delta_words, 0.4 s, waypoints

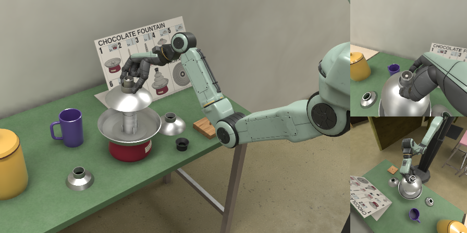R -127 820 1275, -41 85 -33, -66 -2 75, 30, tips 23 23 149, 23 89 150, 8 54 76, -14 52 67. Camera 1128, 3 60 80, 100 -5 0

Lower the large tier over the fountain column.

R right 1 down 42 tipaway 0 close 15t503542487i504459486m500500500r500500500
